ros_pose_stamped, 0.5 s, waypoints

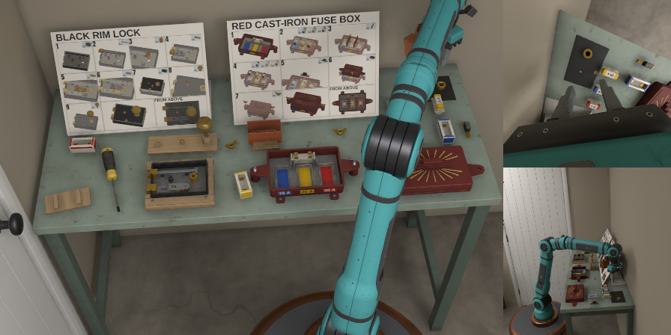R 778 -56 144, 0 0 -100, -58 -82 0, 46. Camera -770 -70 1521, 58 22 -78, 31 -95 -4
pose: {position: {x: 0.7785, y: -0.0562, z: 0.1436}, orientation: {x: -0.953, y: 0.303, z: 0.000, w: 0.002}}
gripper: {position: 0.0460}

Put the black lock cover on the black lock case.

pose: {position: {x: 0.8088, y: -0.0871, z: 0.0728}, orientation: {x: -0.979, y: 0.204, z: -0.004, w: -0.001}}
